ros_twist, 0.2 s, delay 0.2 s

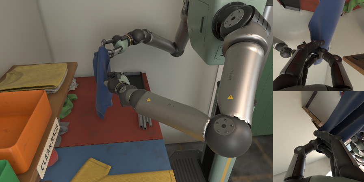R 552 -87 1156, 80 60 -8, -48 55 -69, 0, tips 0 0 141, 23 -4 142, 0 11 148, -23 -3 143. L 510 16 1062, 32 -93 -20, 95 33 0, 0, tips 0 0 143, 23 7 142, 0 -12 149, -23 6 143. Base. Camera 444 830 1511, -5 -84 -54, -100 7 -3

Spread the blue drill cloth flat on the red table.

right_twist: {linear: {x: -0.003, y: 0.000, z: 0.002}, angular: {x: 0.07, y: 0.08, z: 0.03}}
right_gripper: {position: 0.000}
right_thumb: {thumb_x: 0.000, thumb_y: 0.000, thumb_z: 0.000}
right_index: {index_x: 0.000, index_y: 0.000, index_z: 0.000}
right_middle: {middle_x: 0.000, middle_y: 0.000, middle_z: 0.000}
right_ring: {ring_x: 0.000, ring_y: 0.000, ring_z: 0.000}
left_twist: {linear: {x: 0.010, y: 0.013, z: 0.019}, angular: {x: -0.01, y: -0.04, z: 0.06}}
left_gripper: {position: 0.000}
left_thumb: {thumb_x: 0.000, thumb_y: 0.000, thumb_z: 0.000}
left_index: {index_x: 0.000, index_y: 0.000, index_z: 0.000}
left_middle: {middle_x: 0.000, middle_y: 0.000, middle_z: 0.000}
left_ring: {ring_x: 0.000, ring_y: 0.000, ring_z: 0.000}
cmd_vel: {linear: {x: 0.000, y: 0.000}, angular: {z: 0.00}}
